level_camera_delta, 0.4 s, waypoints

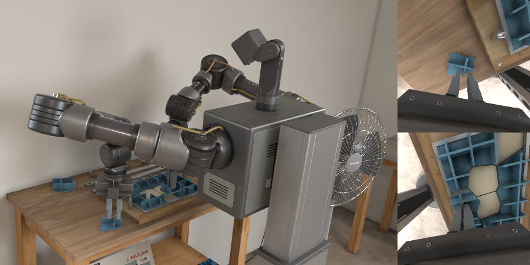R -38 737 1511, 0 100 0, -69 0 72, 3. L -206 759 1315, 0 100 0, 100 0 4, 17. Base. Camera 808, 3 33 94, 100 -8 0

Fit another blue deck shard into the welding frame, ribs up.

R500509500501500500497 L500508500 B500500500
